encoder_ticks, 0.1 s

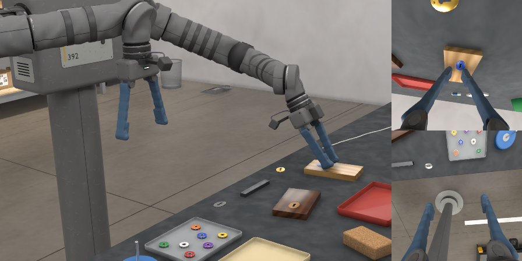R joints 94 37 -87 104 132 -115 96, 509 -146 212, 0 0 -100, 16 -99 0, 124. L joints 54 43 -59 83 65 -82 -107, 699 338 35, 50 10 -86, -21 98 0, 25. Camera 1543 -986 591, -69 67 -28, 71 71 -4
3112,2474,1054,3232,3550,738,3137,124,2660,2535,1372,2994,2788,1112,827,25

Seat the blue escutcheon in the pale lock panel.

3112,2474,1054,3232,3550,738,3137,124,2660,2534,1371,2996,2788,1110,831,25
